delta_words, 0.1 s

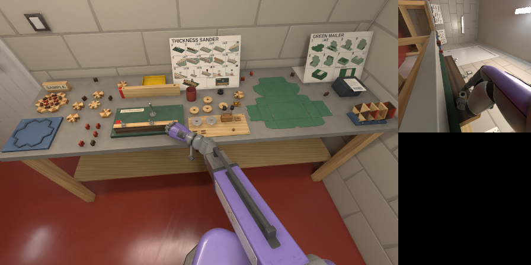R -151 737 579, -47 50 73, -78 -62 -7, 2, tips 15 31 122, 16 63 122, 6 34 81, -8 30 74, -18 31 66. Base. Camera 780, 0 80 60, 100 0 0

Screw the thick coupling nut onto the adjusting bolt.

R left 1 tipaway 2 tipright 22 open 7t500495500i499506501m500501502r500501501l500500500 B500500500
